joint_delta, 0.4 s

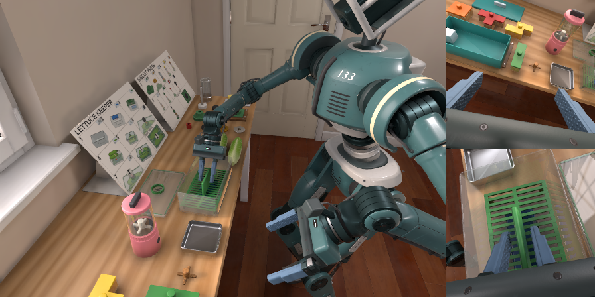R joints 40 37 -55 100 -119 62 -14, 488 -85 70, 27 50 -82, 88 -48 0, 31. L joints -16 56 31 126 -108 67 -2, 435 377 252, 72 -27 -64, -33 -94 2, 110. Torso joints 419. Base. Camera 616 717 761, -19 -80 -57, -97 24 -2

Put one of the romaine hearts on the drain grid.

R529508512532517543526529 B500500500
